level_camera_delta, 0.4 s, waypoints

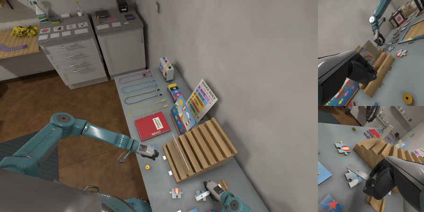R 279 954 129, 0 100 0, -45 0 89, 5, tips 18 31 107, 18 59 109, 6 44 66. L -20 898 293, 37 93 -5, -92 37 12, 0, tips 14 -39 124, 22 -48 125, 4 -49 125. Base. Camera 1020, 1 80 59, 100 -1 0

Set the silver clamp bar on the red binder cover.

R400487467500484502495t500505497i502492495m500501496 L500500500t501498499i501498500m500500500
